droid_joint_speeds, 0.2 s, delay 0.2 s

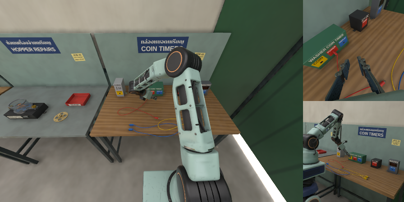R joints -1 49 35 97 -85 61 119, 635 106 122, 49 -44 -75, -60 -79 7, 32. Torso joints 417. Base. Camera 2 134 706, 71 -1 -70, -2 -100 0

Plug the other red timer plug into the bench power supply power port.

[-0.32, 0.24, -0.19, -0.35, 0.53, 0.66, 0.78, 0.77, 0.000, 0.000, 0.000, 0.00]
